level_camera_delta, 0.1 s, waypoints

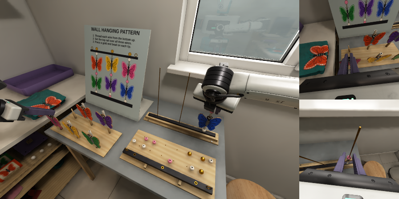R 272 352 397, 40 78 48, 77 0 -64, 28. L -470 399 426, 30 71 64, 91 0 -42, 8. Base. Camera 1248, 0 60 80, 100 0 0

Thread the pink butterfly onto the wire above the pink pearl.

R495493494499499500500 L500492500500500500492 B500500500
